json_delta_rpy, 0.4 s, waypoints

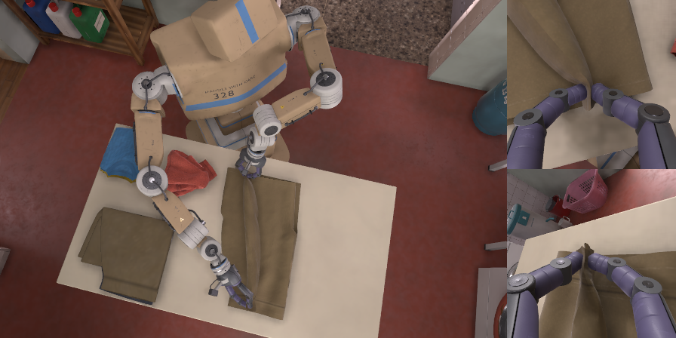R 762 -300 54, 89 12 -44, -29 -62 -73, 1, tips 0 -15 145, 0 3 144. L 360 -105 43, 14 -31 -94, -76 -64 10, 0, tips 0 6 144, 0 -10 146. Base. Camera 664 -231 1263, -24 13 -96, 44 90 0

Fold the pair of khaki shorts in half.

{"right": {"position": {"x": 0.1, "y": -0.1, "z": 0.2}, "rotation": {"roll": 0.1, "pitch": 0.0, "yaw": 0.0}, "grip": 0.00, "thumb": {"thumb_x": 0.0, "thumb_y": 27.6, "thumb_z": -15.6}, "index": {"index_x": 0.0, "index_y": -36.1, "index_z": -27.2}}, "left": {"position": {"x": -0.4, "y": 0.0, "z": -3.5}, "rotation": {"roll": 0.0, "pitch": -0.1, "yaw": 0.0}, "thumb": {"thumb_x": 0.0, "thumb_y": -26.2, "thumb_z": -16.7}, "index": {"index_x": 0.0, "index_y": 40.0, "index_z": -27.8}}}
